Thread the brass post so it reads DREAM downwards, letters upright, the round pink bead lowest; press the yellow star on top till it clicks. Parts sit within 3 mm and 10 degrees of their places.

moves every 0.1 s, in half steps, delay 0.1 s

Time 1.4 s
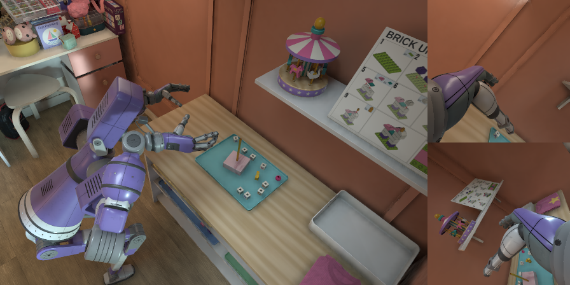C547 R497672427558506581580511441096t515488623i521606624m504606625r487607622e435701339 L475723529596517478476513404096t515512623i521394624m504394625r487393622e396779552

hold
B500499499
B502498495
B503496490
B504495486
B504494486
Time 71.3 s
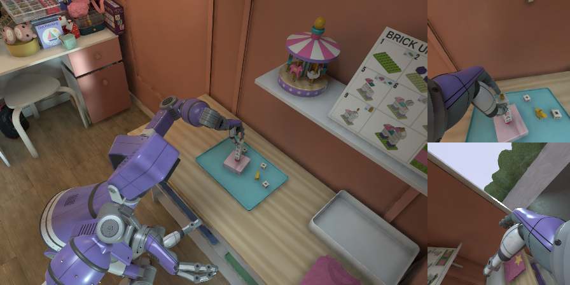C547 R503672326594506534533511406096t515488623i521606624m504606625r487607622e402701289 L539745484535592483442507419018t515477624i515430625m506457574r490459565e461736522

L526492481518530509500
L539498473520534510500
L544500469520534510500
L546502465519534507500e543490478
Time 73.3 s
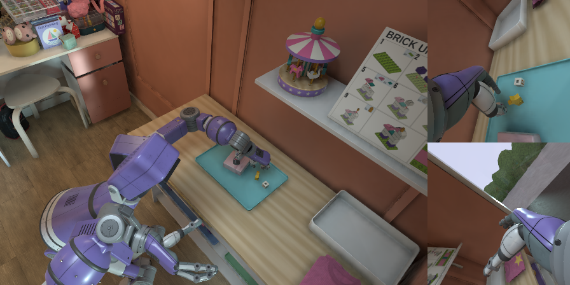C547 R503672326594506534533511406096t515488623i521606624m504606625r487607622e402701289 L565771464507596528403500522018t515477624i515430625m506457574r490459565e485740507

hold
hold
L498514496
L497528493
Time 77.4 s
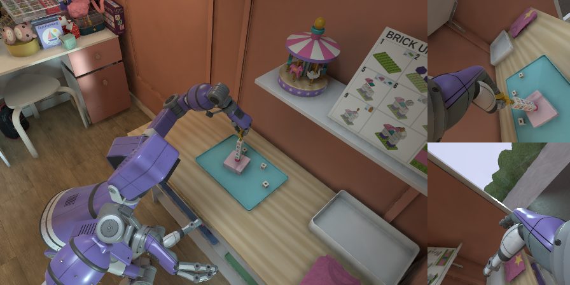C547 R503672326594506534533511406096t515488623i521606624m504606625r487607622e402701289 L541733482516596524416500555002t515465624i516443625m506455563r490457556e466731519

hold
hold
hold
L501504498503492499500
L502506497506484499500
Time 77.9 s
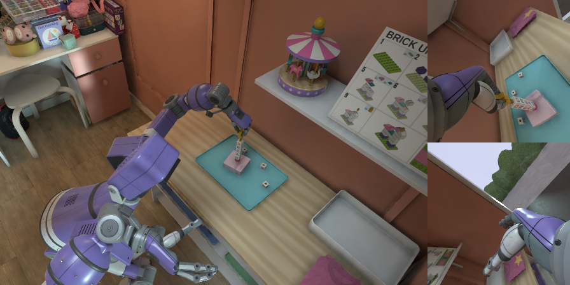C547 R503672326594506534533511406096t515488623i521606624m504606625r487607622e402701289 L541734482516596525415500553002t515465624i516443625m506455563r490457556e467731518

L502508497
L501508498
L499512502
L500512500
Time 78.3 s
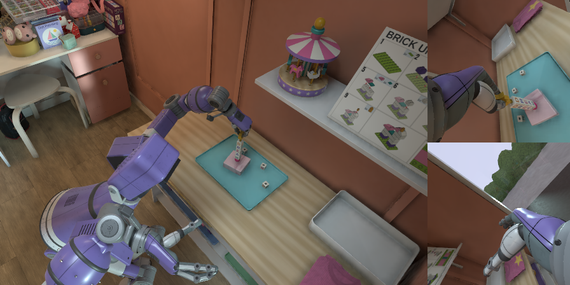C547 R503672326594506534533511406096t515488623i521606624m504606625r487607622e402701289 L541735482515595528413499549002t515465624i516443625m506455563r490457556e467731518

L500512500
L500512500
hold
hold
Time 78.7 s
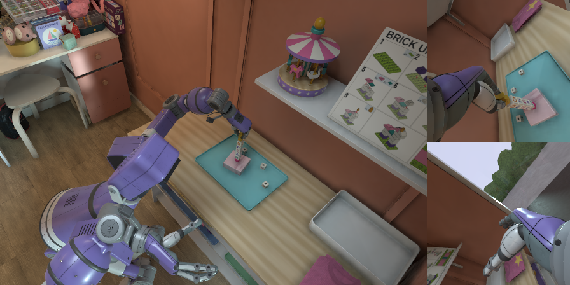C547 R503672326594506534533511406096t515488623i521606624m504606625r487607622e402701289 L541738482515595528413499549002t515465624i516443625m506455563r490457556e466732519

hold
L500504500
L500506500
L500510500
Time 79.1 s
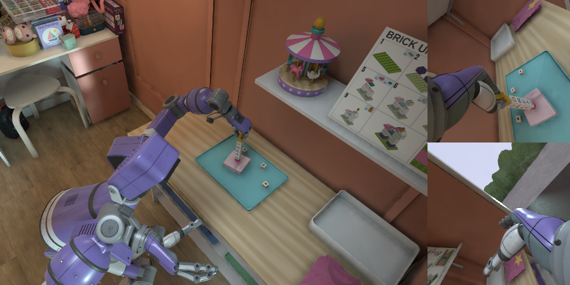C547 R503672326594506534533511406096t515488623i521606624m504606625r487607622e402701289 L541738482515595528413499549002t515465624i516443625m506455563r490457556e466733519

L500510500
L500514500
L500520500
L500524500
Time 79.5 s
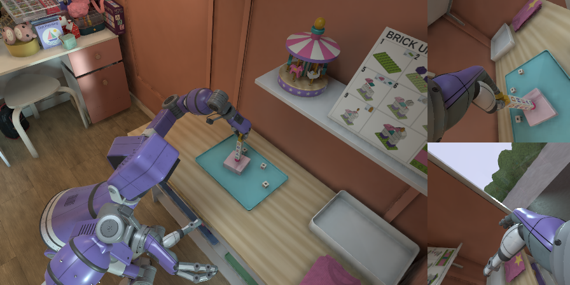C547 R503672326594506534533511406096t515488623i521606624m504606625r487607622e402701289 L541740481516595528413500549001t514465624i516443625m506455563r490457556e465733520

L500526500
L499526502t504487496
Lt503487496i503514495
hold
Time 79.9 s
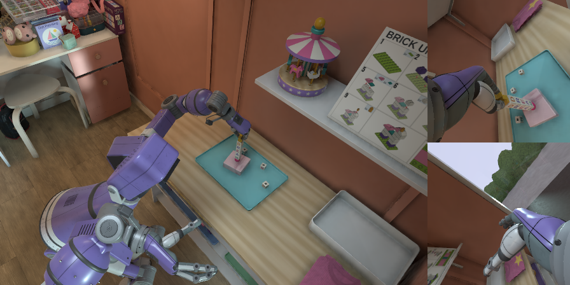C547 R503672326594506534533511406096t515488623i521606624m504606625r487607622e402701289 L541740481517595527413501549001t514465624i516443625m506455563r490457556e464734520

hold
L502514501
L500504500
L500500500
L500498500501500503500
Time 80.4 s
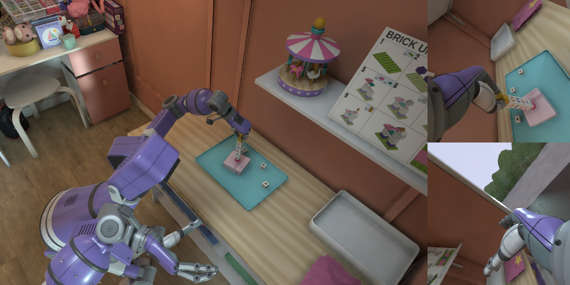C547 R503672326594506534533511406096t515488623i521606624m504606625r487607622e402701289 L542739482515595528413500549002t515465624i517443625m506455562r490457556e465733519

hold
L498498499
hold
hold
L498496499
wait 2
Lt500490497i500511496
L498498499t500497499i500504499
L500500500t500501500i501500500
L498496499i501499500
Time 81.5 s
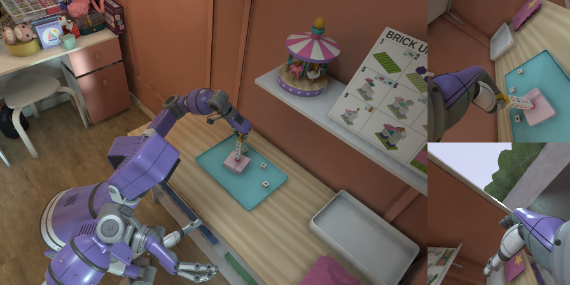C547 R503672326594506534533511406096t515488623i521606624m504606625r487607622e402701289 L541739482515595528413499549003t515466624i517442626m506455562r490457556e466733519

L493480493t500502500i500498500
L481462485t500502500i500498500
L456450476t500506500i499494499m500500502r500501502
L430450472t500511500i499488499r500501505
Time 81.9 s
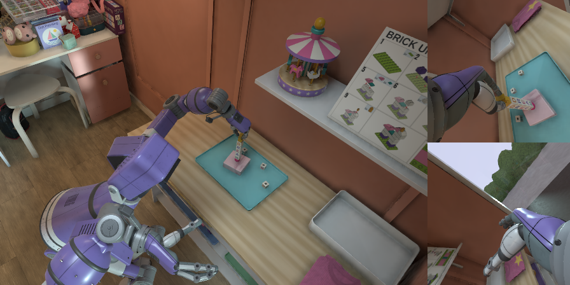C547 R503672326594506534533511406096t515488623i521606624m504606625r487607622e402701289 L539734480515595528413499549008t515468624i517437626m506455562r490457556e467731518

L411460471t500515500i498484499m500502507r500502506
L403474473i499489500m500502508r500501506e472488510
L416486479m500501507r500501505e472490510
L436490485m500500505
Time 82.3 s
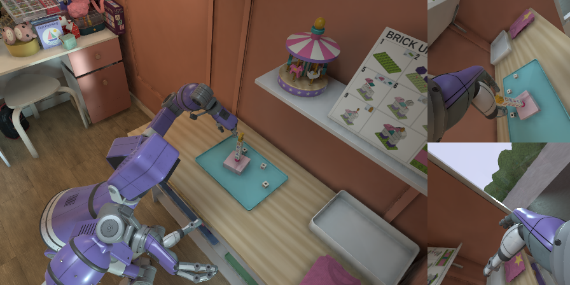C547 R503672326594506534533511406096t515488623i521606624m504606625r487607622e402701289 L521727474515595528413500549028t515483624i515422625m506457571r490459563e462729520

L465494492
L488498497r500500501
hold
hold
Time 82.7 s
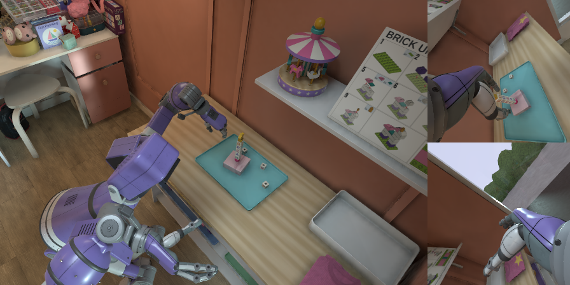C547 R503672326594506534533511406096t515488623i521606624m504606625r487607622e402701289 L514726472515595528413499549030t515484624i515422625m506457574r490460566e461728520

hold
hold
hold
hold
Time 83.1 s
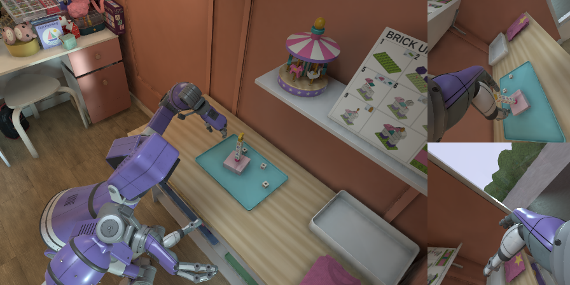C547 R503672326594506534533511406096t515488623i521606624m504606625r487607622e402701289 L514726472514595528413499549030t515485624i515422625m506457574r490460566e461728520

hold
hold
hold
hold
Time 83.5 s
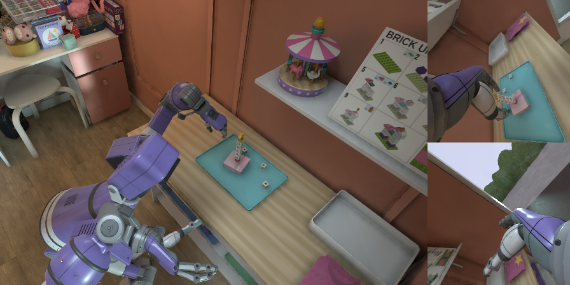C547 R503672326594506534533511406096t515488623i521606624m504606625r487607622e402701289 L514726472514595528413499549030t515485624i515422625m506457574r490460566e461728520

done
